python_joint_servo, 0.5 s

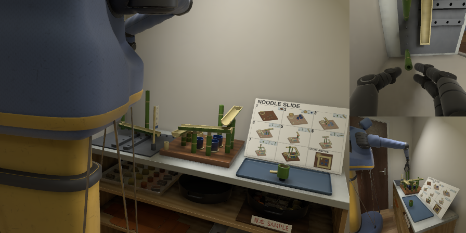R joints 95 -2 -112 61 -64 18 -6, 901 198 1037, 0 15 -99, -96 28 4, 30, tips 0 -27 177, 15 25 178, -15 25 178. Torso joints 869. Base. Camera -751 -499 1341, 94 22 -24, 23 -97 3
arm.servo_j([1.656, -0.035, -1.961, 1.069, -1.112, 0.316, -0.110])
arm.gripper.move(0.030)
arm.move_thumb(0.000, -0.027, 0.177)
arm.move_index(0.015, 0.025, 0.178)
arm.move_middle(-0.015, 0.025, 0.178)
torso.move(0.869)
base.move(0.000, 0.000, 0.000)

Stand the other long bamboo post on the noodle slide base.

arm.servo_j([1.598, -0.047, -1.981, 1.033, -1.078, 0.288, -0.128])
arm.move_index(0.015, 0.026, 0.179)
